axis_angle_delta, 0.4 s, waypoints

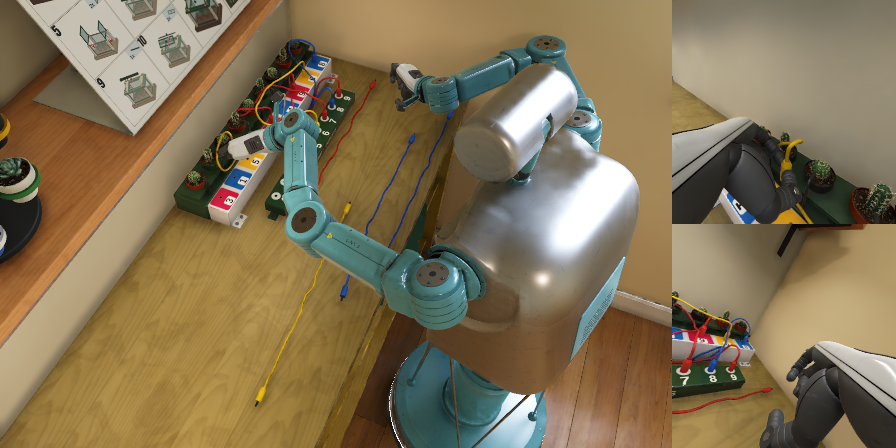R 566 -267 942, 43 -4 -90, 74 -56 38, 27, tips 16 18 106, 16 77 108, 6 43 74. L 759 127 915, 69 -13 -72, -21 -98 -3, 2, tips 19 -34 107, 19 -58 108, 7 -45 62. Base. Camera -114 737 2035, 38 -44 -81, -75 -66 0

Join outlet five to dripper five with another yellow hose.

right position: 0.1 -0.1 -0.1; rotation: 0.67 -0.18 -0.72 0.8; gripper: 2.6; thumb: 0.0 0.1 0.0; index: 0.0 0.0 0.0; middle: 0.0 0.0 0.0
left position: -0.6 -2.9 -3.2; rotation: -0.44 -0.90 0.01 1.1; gripper: 0.0; thumb: 0.0 -0.9 -0.5; index: 0.1 0.8 -0.5; middle: 0.0 0.0 0.0
base: 0.0 0.0 0.0
